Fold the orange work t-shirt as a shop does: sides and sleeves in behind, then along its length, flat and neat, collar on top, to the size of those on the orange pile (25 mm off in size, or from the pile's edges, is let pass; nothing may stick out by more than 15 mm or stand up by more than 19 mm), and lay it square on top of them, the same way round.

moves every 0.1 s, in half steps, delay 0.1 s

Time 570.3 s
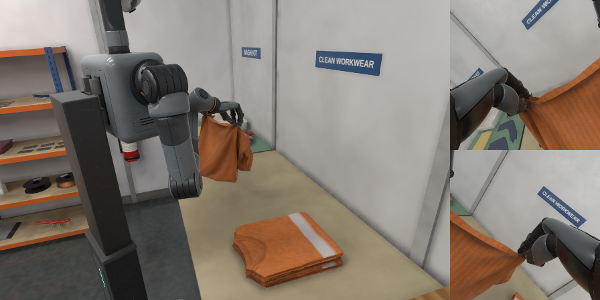C521 R504582534534591525574458553000t512543621i523544623m506554628r487548621e465595433 L472581578534591525427542446000t515461624i524448624m506447626r487452621e352538582

B500500509
B500500508
B500500506
B500500505
B500500505
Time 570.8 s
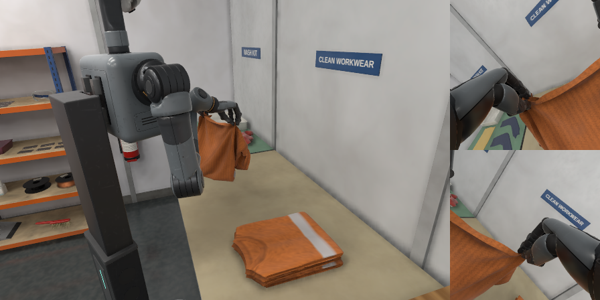C521 R502582537533591525572458555000t512543621i523544623m506554628r487548621e465595435 L469581579533591526428542444000t515461624i524448624m506447626r487452621e349538580

B500500504
hold
B500500501
hold
hold
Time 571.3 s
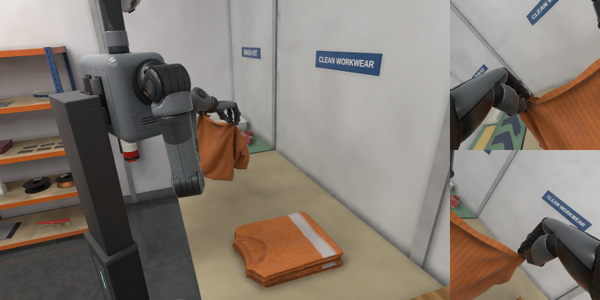C521 R501582538533591526571458556000t512543621i523544623m506554628r487548621e466595436 L468581580533591526429542444000t515461624i524448624m506447626r487452621e348538579

hold
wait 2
R505500507500496500500e515498500 L500500500
R513500516501492497500e533496502 L499502503
R520500522501490497500e547494505 L500502504500498500500
R522500523500488500500e542494507 L500500504
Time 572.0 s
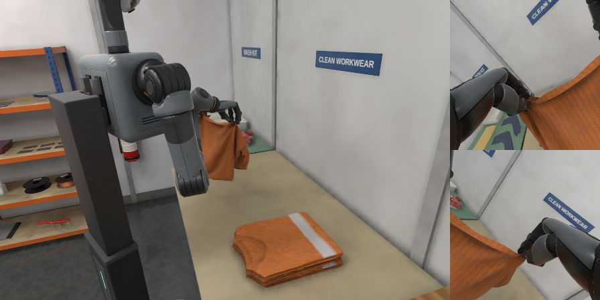C521 R503583540533591527569457559000t512544621i523544623m506554628r487548621e469595436 L467581580533591526429542443000t515461624i524448624m506447626r487452621e348538579

R523500525501486502500e530494510 L500500504500496500500
R522500528500486500500e526494511 L497502503
R522500532500486500500 L499502503502498499500
R525500535500486500500 L499502503500496500500
R528500536502484499500 L501500502500496500500
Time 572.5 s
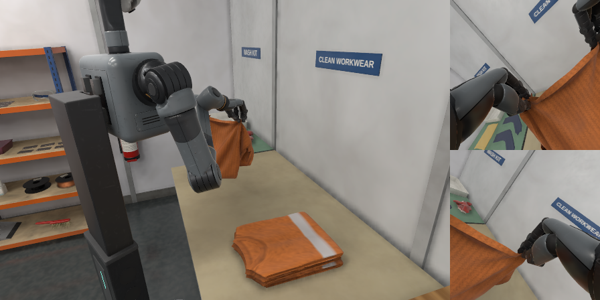C521 R509583548528591531561458567000t512544621i523544623m506554628r487548621e478593439 L467582582532591527431542442000t515461624i524448624m506447626r487452621e348539579

R526502539502482499500 L503500501
R526502539500482500500 L503502501500496500500
R527500541500482500500 L504502500
R526500543502482499500 L504502500500496500500
R524502544502482499500 L504502500500496500500
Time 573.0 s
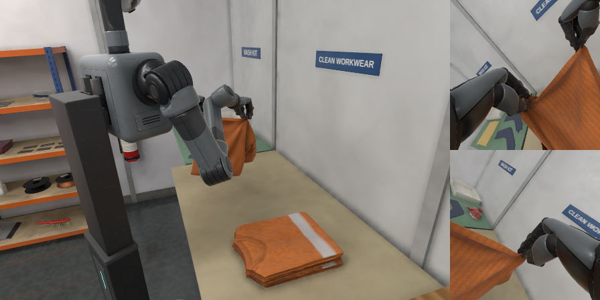C521 R517584560523591535550458576000t512544621i523544623m506554628r487548621e486590444 L468582582532591528433542439000t515461624i524448624m506447626r487452621e349542579

R522502545500482500500 L506500500500496500500
R522502545500482500500 L508500499500496500500
R521502546500482500500 L511502500
R520502544502482499500 L511502500500496500500
R518500545502482499500 L510502498
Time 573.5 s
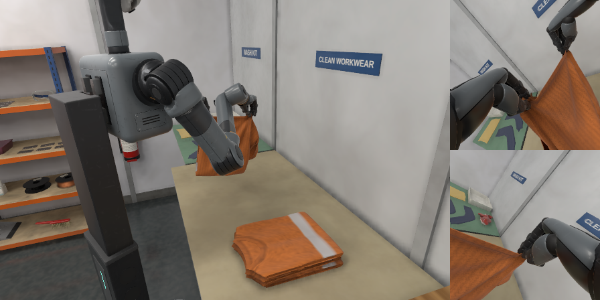C521 R523584572517591538536458583000t512544621i523544623m506554628r487548621e495585451 L470583582531591529435542437000t515461624i524448624m506447626r487452621e353546580

R517500543500484500500 L512502497500496500500
R514500540500484500500 L512500497
R513500538502484499500 L512500497500498500500
R513500538502486499500 L512500497500498500500
R510502537500486500500 L513500499500496500500
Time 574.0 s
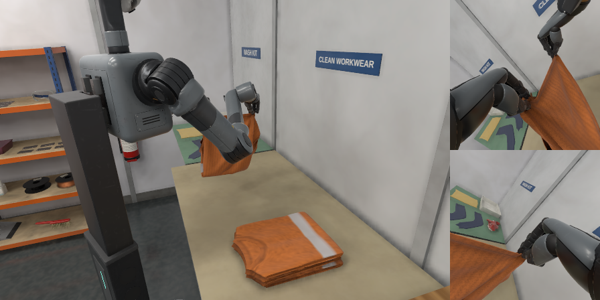C521 R527585584511591541523458588000t512543621i523544622m506554628r487548621e503579459 L474583582530591530437542435000t515461624i524448624m506447626r487452621e357550580

R508502531500486500500 L513502499
R507500527500488500500 L510502498500498500500
R506500526500490500500 L510500498
R503500523500492500500e515478516 L508498499502498499500
R501498513 L504500499
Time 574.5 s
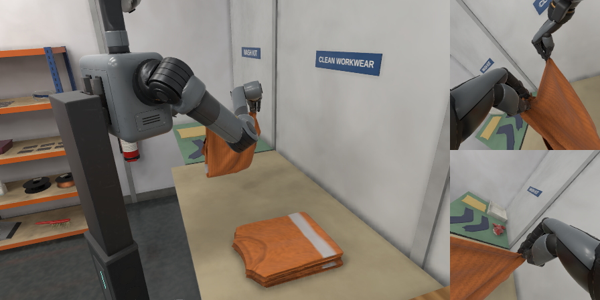C521 R529585592506591541513458590000t511544621i523543622m506554628r487548621e508572465 L477584582529591531438542433000t515461624i524448624m506447626r487452621e361554580

R501498502502498499500
hold
hold
hold
L500498500
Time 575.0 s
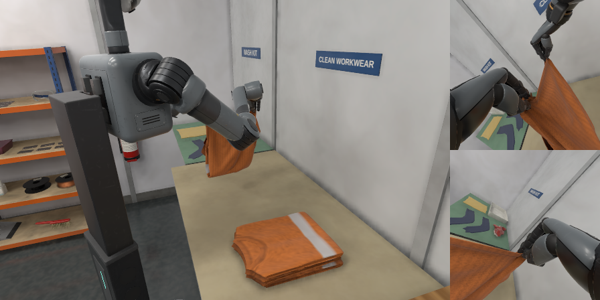C521 R529585593506591542512458590000t511544621i523543622m506554628r487548621e509570466 L477584582529590531439543433000t515461624i524448624m506447626r487452621e362555580

hold
hold
hold
hold
hold
hold
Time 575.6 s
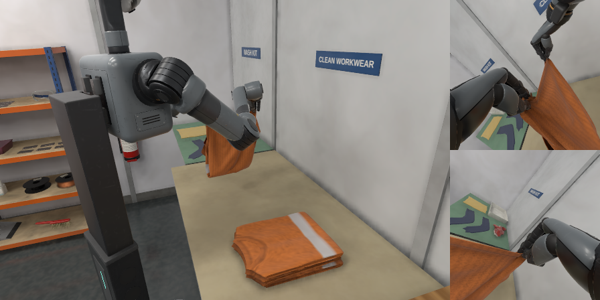C521 R530585593506591542512458590000t511544621i523543622m506554628r487548621e509570466 L477584582529590531439543433000t515461624i524448624m506447626r487452621e362555580

hold
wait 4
R500500500
R500506500e501506502 L500506500e501502504
R500520500e501520502 L500520500e501516504
R500536500e500536500 L500536500e500534500
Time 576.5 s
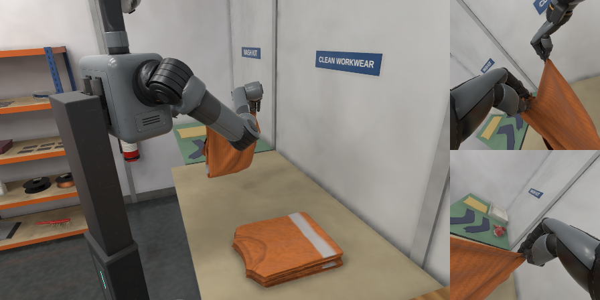C521 R529586593506591542512457590000t511544621i523543622m506554628r487548621e509571466 L477585582529590532439543433000t515461624i524448624m506447626r487452621e363555581

R500548500e498542501 L499548498e499544498
R500550500e497544499 L499548498e499544498
R500544500e500542500 L499544498e499542498
R499542498e500542500 L499542498e500542500
R501540497e500540500 L498540501e500540500
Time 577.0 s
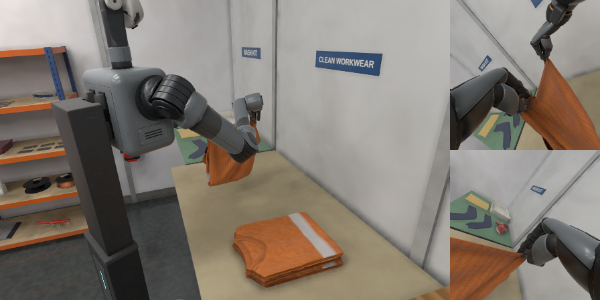C521 R529599594506591542512458590000t511544621i523543622m506554628r487548621e509582466 L477598582529590532439543433000t515461624i524448624m506447626r487452621e363566580

R501536497e500540500 L500536500e500540500
R500528500e503536501 L500528500e501536502
R500516500e503524503 L499514498e501522504
R500502500 Le501508502
hold
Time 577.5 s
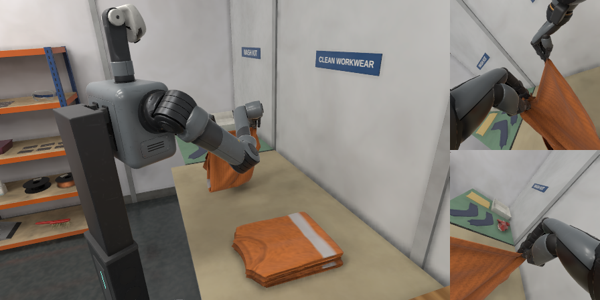C521 R530607593506591542512458590000t511544621i523543622m506554628r487548621e509592466 L477605582529590531439543433000t515461624i524448624m506447626r487452621e363575581

hold
hold
hold
hold
hold
hold
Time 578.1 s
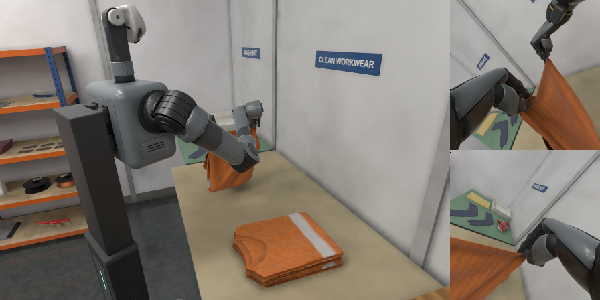C521 R530606593506591542512458590000t511544621i523543622m506554628r487548621e509592466 L477605582529590531439543433000t515461624i524448624m506447626r487452621e363575581

hold
hold
R501516497498500501500 L499516498499500503500
R500534496496500501500 L500532496497500503500
R502544488496500501500 L504542488496500501500
R504544483496500501500 L503544481496500501500
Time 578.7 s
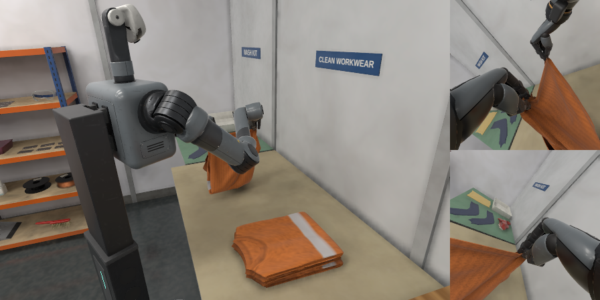C521 R530611593505591540512459591000t511544621i523543622m506554628r487548621e508593465 L477610581528591530438541433000t515461624i524448624m506447626r487452621e363578579

R507546475 L505546474497500503500
R508548467497500499500 L506548467e517528489
R510550460496500500500 L509548458498500501500e520530485
R510550455 L509548453496500501500
R510550451496500501500 L510548451497500503500
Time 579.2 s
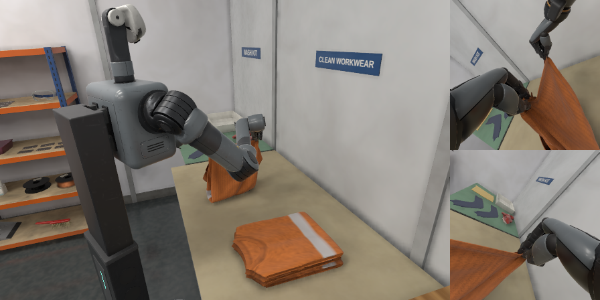C521 R531623585505592538512462592000t511544621i523543622m506554628r487548621e508596459 L479622574526592528438538432000t515461624i524448624m506447626r487452621e367585576

R511548448 L513548445497500503500
R514548445496500500500 L513548441
R515550440 L512548439496502501500
R514548438496500501500 L514548438e533532474
R514548438 L513548436497500503500
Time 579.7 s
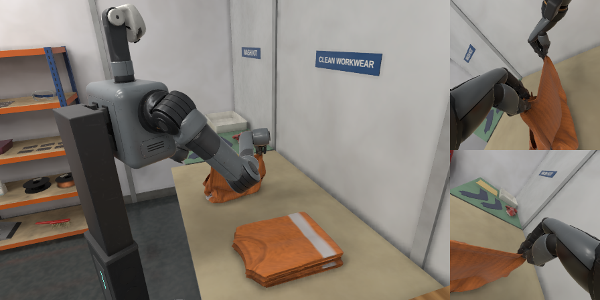C521 R535638569505594535512465593000t511544621i523543622m506554628r487548621e507600443 L482637557524594525437535431000t515461624i524448624m506447626r487452621e375597567

R516550438496498501500 L515548436
R515550436 L514548434497500503500
R515550436496500500500 L513548436
R514552438 L513548436496500501500e531524464
R515550440496500501500 L514548438496500501500e533522465
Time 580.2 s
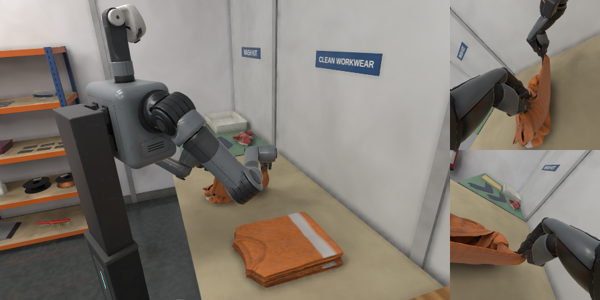C521 R539652551504595532512468594000t511544621i523543622m506554628r487548621e507600429 L486650540521595524436532430000t515461624i524448624m506447626r487452621e384606557

R514550443496500501500 L513548441
R514550445496500501500 L512548444497502503500
R513550445 L512548444
R511548448496500500500 L511548446496500501500
R511546452496500500500 L510546451496500501500
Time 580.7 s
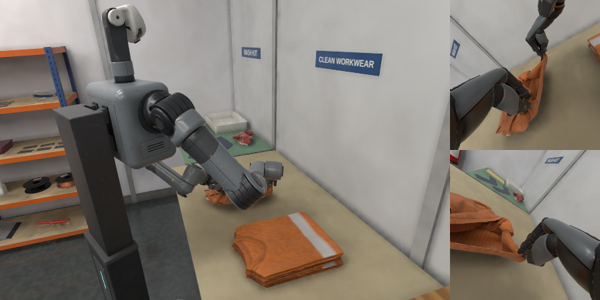C521 R542666535503596529513471595000t511544621i523543622m506554628r487548621e508597420 L490664524519596522435529430000t515461624i524448624m506447626r487452621e392611545

R510546455496500501500 L510544455496500501500e526508468
R510544460496500501500 L509542458496500501500
R509542464 L509540464497500503500
R508538467496500500500 L506538467
R506534472 L505532470496500501500
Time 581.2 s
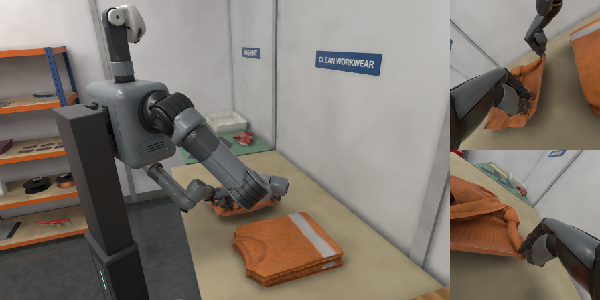C521 R545677524503596526513474596000t511544621i523543622m506554628r487548621e510594418 L492675513517597519435526429000t515461624i524448624m506447626r487452621e397613538

R504528479496500501500 L506528476496500501500
R504516488 L503516486
R502506495
R500500500 L498500501
hold
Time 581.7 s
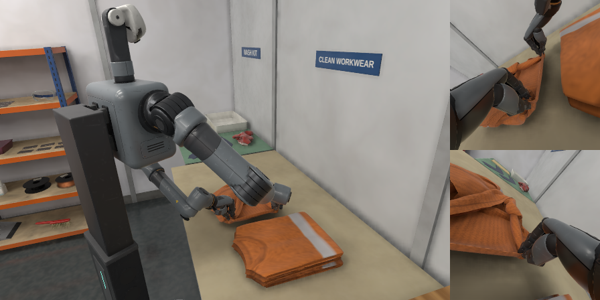C521 R546683519502597524513476596000t511544621i523543622m506554628r487548621e512592418 L493681508516597518435524428000t515461624i524448624m506447626r487452621e400614532

hold
hold
hold
hold
R499500503
hold
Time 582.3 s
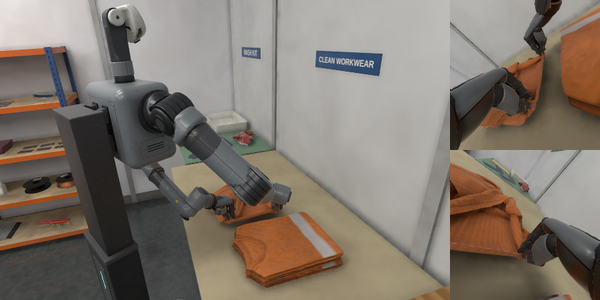C521 R546683520502597524513476596000t511544621i523543622m506554628r487548621e512592418 L493681508516597518435524428000t515461624i524448624m506447626r487452621e400614532

hold
hold
R500504500496500500500 L500504500497500503500
R500508500491500499500 L501508497495500504500
R502510499487500501500 L501510497494502507500
R502512499487500501500 L500510500492502507500
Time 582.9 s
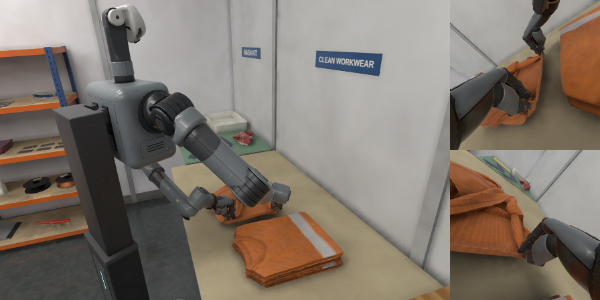C521 R546684519502598519513481597000t511544621i523543622m506554628r487548621e511594420 L493682508514598515434521428000t515461624i524448624m506447626r487452621e400614532

L502506499
R500502500497500499500
L499500498
hold
hold
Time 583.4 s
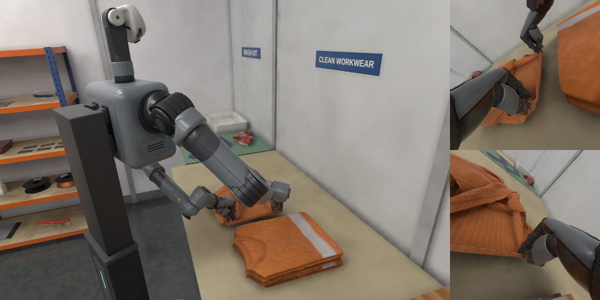C521 R546685519502599515513485598000t511544621i523543622m506554628r487548621e510595421 L493683507511599513433517428000t515461624i524448624m506447626r487452621e400614532

hold
hold
R500504500494500502500t510530483i499484491m500482490 L500504500497498503500t507462479i498520490m500515492
R500506500490500502500t508516492i500498498m500494494r499509501 L499506498493498505500t505476489i499508495m500504496r499491501
R500504500492500501500t503489501i502522504m500512498r498523501 Lt502504499i501488500m500487500r498479502
Rt501471502i503532503m500526499r497529500 L500500500497500503500t501523500i502478500m500477499r498476501
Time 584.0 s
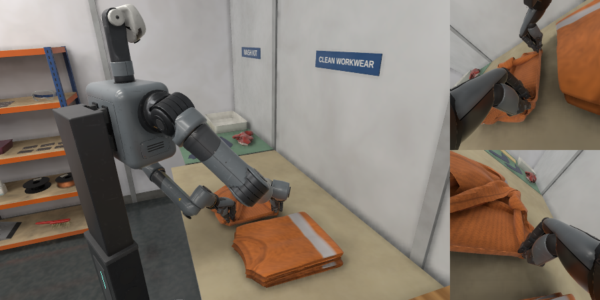C521 R546686519501600510513490599000t512545620i523547623m506559627r486558622e511595422 L493684507509599510433513427000t516459623i524444624m506443625r487443622e400614532

R500500500496500501500t506465503i503532502m500520498r498522499 Lt501528501i502477500m500479499r498480499
Rt504476502i502521499m500514498 L502500499498500501500t500520500m500486499
R500500500497500499500t503491500i501509499 L501500497496500501500t500507500i501495500m500495500
R499498498497500499500t500499500i500503500m500502500 L499498498497500503500t500501500
R502486495498496501500t500501500 L497494493499504503500r500499500
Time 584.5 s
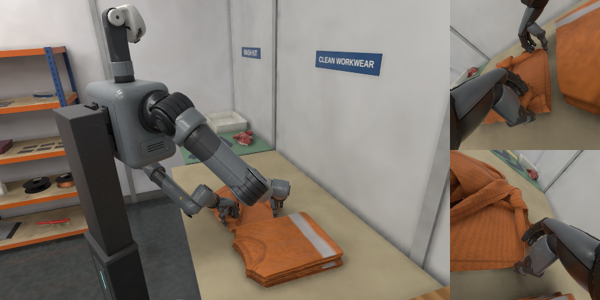C521 R546686519501600507513493599052t517512623i527581624m506581625r484580621e511595423 L493684507507599507433510426046t517485623i526422624m506422625r485423621e400614532

R504474490498492501500 L497490486500506500500t500499500
R501464493497490499500 L496484484500510500500e498498512
R497458497497490499500 L492480486500512500500e494498517
R493452503498488501500 L490474487500512500500e490498519
R488448507498486501500 L488472487500512500500
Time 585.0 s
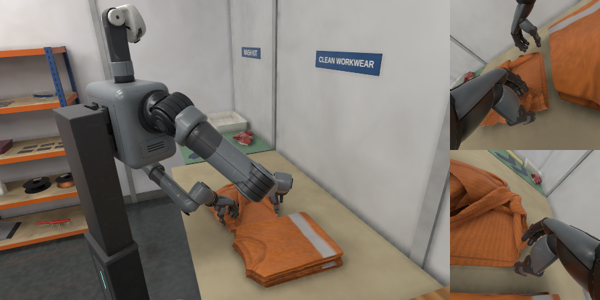C521 R546676518501600506504494600051t517513623i527580625m506581625r484580621e516588419 L492679503507600507426510433045t517484623i526422624m506422625r485422621e399614535

R485446510496484501500 L488468492500514500500
R484444513496484501500 L488466492498516501500
R482442514497484499500 L489466494498516501500
R480442515497484499500 L490464496500516500500
R479444517496486501500 L488464498501516502500
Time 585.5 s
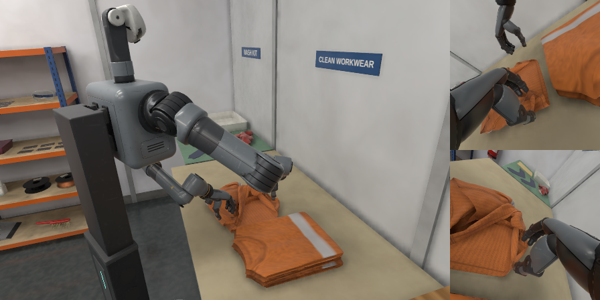C521 R541662521501600503490497599051t517513623i527580625m506581625r484580621e520582418 L489671501508600505418509443045t517484623i526422624m506422625r485422621e395613540

R481444518498486501500 L487464499501514502500
R481448516498484501500 L488466498500514500500
R483450516497486499500 L489470500498514501500e494490528
R483454516498488501500 L489472500498514501500e496488527
R483458516498488501500 L491472499500512500500
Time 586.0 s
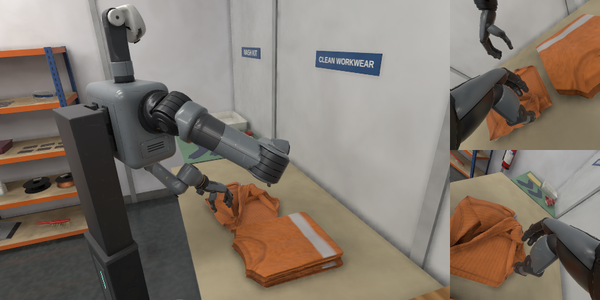C521 R536648525500600501477499597051t517513623i527580625m506581625r484580621e524576419 L486662500508600504411509455045t517484623i526422624m506422625r485422621e392611546

R486466512498490501500 L492476501500510500500
R489472509498492501500 L494482500500508500500
R493482505498494501500 L496490500
hold
R500500500500500500500 L500500500
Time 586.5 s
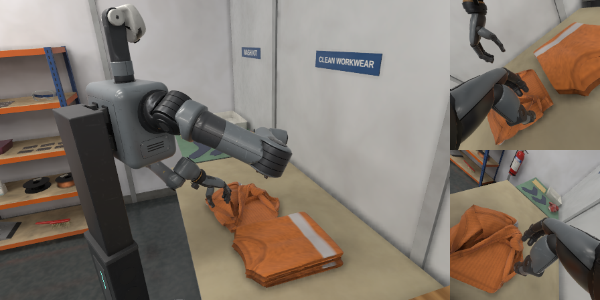C521 R533640528500600500470500595051t517513623i527580625m506581625r484580621e526573421 L484657500508600503408509461045t517484623i526422624m506422625r485422621e391609550

hold
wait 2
R486502508497498497500 L501504502500498500500m500501500r500503500
R472506516494494496500 L501510502500494500500t501491499i500504500m500503499
R463506521491494495500 L500514504500492500500t500498500i500502500m500502500
R460506523491492495500 L500516504500492500500t500495500i500503500m500502500
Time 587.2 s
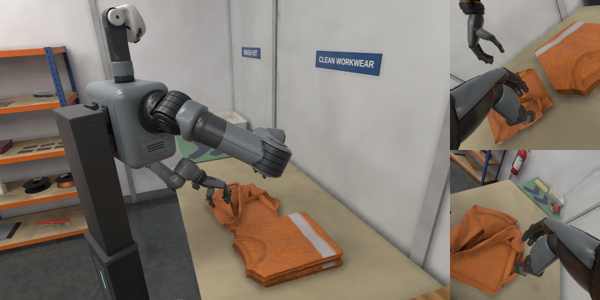C521 R531641529501600498468503595051t517513623i527580625m506581625r484580621e526574423 L484658501508600503409509459042t517482623i526423624m506423625r485425621e391610550

R454510525491490493500 L501518504502490499500t501485497i499508499m500505499
R450512526491490493500 L501520504502490499500t500498500i500501500m500501500
R446514526489490494500 L501520504499490498500t500505501
R444516527488490492500 L501520504499488498500m500499501
R440518526488490492500 L501524504502486499500
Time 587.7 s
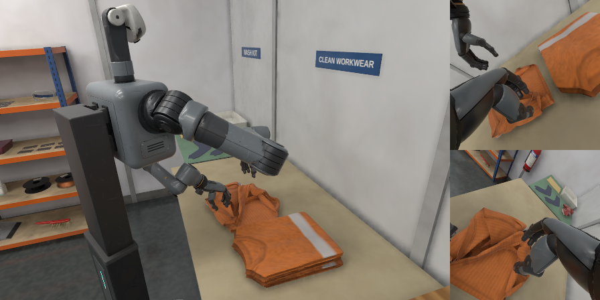C521 R518644536508599489460514591051t517513623i527580625m506581625r484580621e526578433 L485663502508600505413509451032t517475623i526427624m506426624r485425621e391611546

R438520527488488492500 L502524506502486499500e507504486
R437524525487488490500 L501524504502488499500
R437526525487488490500 L500524504502488499500
R436530524487488490500 L500526504499486498500
R435532522485488491500 L501526504499486498500
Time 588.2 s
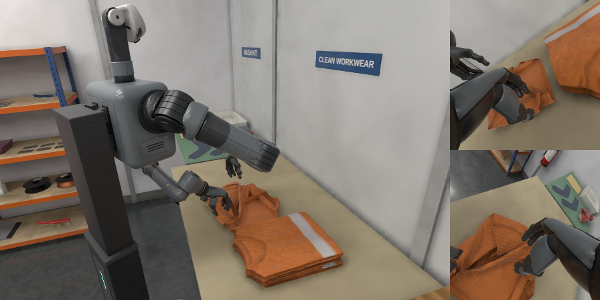C521 R501650543518596478452528583051t517513623i527580625m506581625r484580621e522583449 L485670503508599507420511441037t517480624i526426624m506426625r485425621e392613542

R437534521486488493500 L501526504502486499500
R438538518488486492500 L501524504502486499500
R441540515488486492500 L501524502502486499500
R445542513488488492500 L501524502502488499500
R450544514488490492500 L501524502500488500500
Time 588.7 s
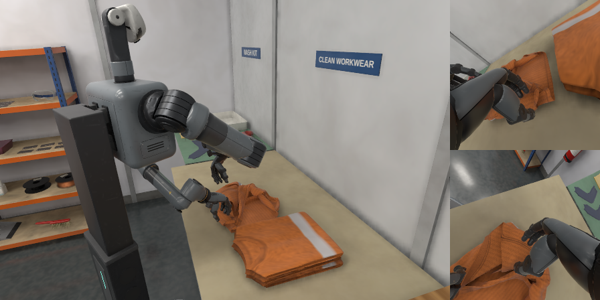C521 R484661549529590468445544571051t517513623i527580625m506581625r484580621e512588468 L485678504508599509430512430037t517480624i526426624m506426625r485425621e393614535

R452544510488490492500 L503522501499488498500
R458544508491488493500 L501520502501488497500
R464546506491490493500 L501520502502490499500
R472546505491492493500 L501520502500490500500
R478544504491492495500 L503516501500490500500
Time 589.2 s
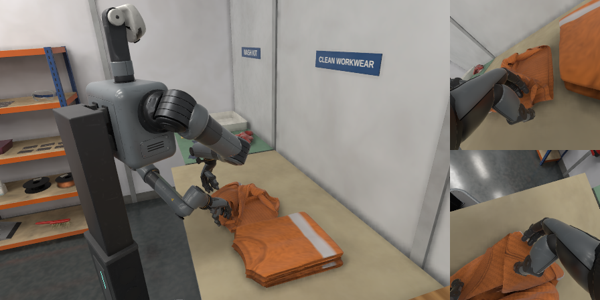C521 R472674551539583461442555560051t517513623i527580625m506581625r484580621e499591480 L486684505508599511438513423037t517480624i526426624m506426625r485425621e395615530

R486540502494492496500 L502514499500492500500
R493534499496494495500 L500514500500494500500e509500496
R502520495497496497500 L500510500
R509506490 L500508500
R514500488 L500508500
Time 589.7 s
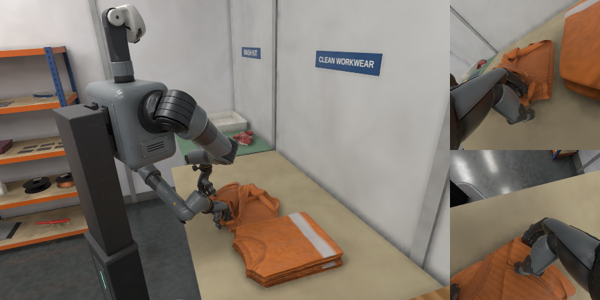C521 R470682551544580459441561554051t517513623i527580625m506581625r484580621e493592484 L486687505508599511442513419037t517480624i526426624m506426625r485425621e397615528

R513500488
L500502500
R502500499
L500500500
hold
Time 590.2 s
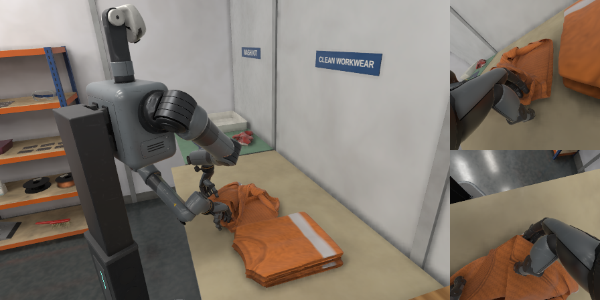C521 R473682549544580459441560554051t517513623i527580625m506581625r484580621e495592482 L486688505508599511442513420037t517480624i526426624m506426625r485425621e397615528

hold
hold
R501500497
hold
hold
